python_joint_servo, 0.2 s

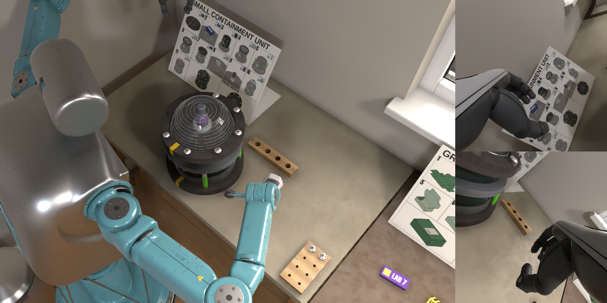R joints 100 80 -95 123 74 -49 21, 476 -305 899, -1 0 -100, 89 45 -1, 14, tips 18 26 107, 18 67 108, 6 43 74. L joints 128 56 -93 90 94 -75 19, 580 300 1122, 0 0 -100, -96 29 0, 49, tips 16 -15 124, 21 -79 125, 4 -79 125. Torso joints 232. Base. Camera 9 -752 2050, 34 46 -82, 81 -59 0
right.servo_j([1.739, 1.401, -1.667, 2.144, 1.287, -0.860, 0.364])
right.gripper.move(0.014)
right.move_thumb(0.018, 0.026, 0.107)
right.move_index(0.018, 0.067, 0.108)
right.move_middle(0.006, 0.043, 0.074)
left.servo_j([2.242, 0.985, -1.619, 1.576, 1.639, -1.305, 0.335])
left.gripper.move(0.049)
left.move_thumb(0.016, -0.015, 0.124)
left.move_index(0.021, -0.079, 0.125)
left.move_middle(0.004, -0.079, 0.125)
torso.move(0.232)
base.move(0.000, 0.000, 0.000)

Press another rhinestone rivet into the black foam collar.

right.servo_j([1.740, 1.413, -1.774, 2.028, 1.220, -0.764, 0.415])
right.move_thumb(0.017, 0.026, 0.107)
right.move_middle(0.007, 0.043, 0.074)
left.servo_j([2.240, 0.985, -1.620, 1.577, 1.638, -1.302, 0.335])
left.move_index(0.021, -0.078, 0.125)
left.move_middle(0.004, -0.078, 0.125)
torso.move(0.233)
